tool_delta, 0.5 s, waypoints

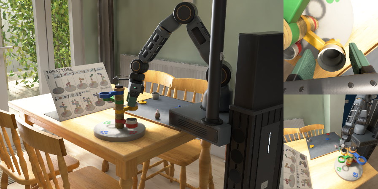R -54 451 1567, -24 97 -3, -11 0 99, 69. Base. Camera 592, 0 25 97, 100 0 0

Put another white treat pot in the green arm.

R491542464499501502500 B500500500
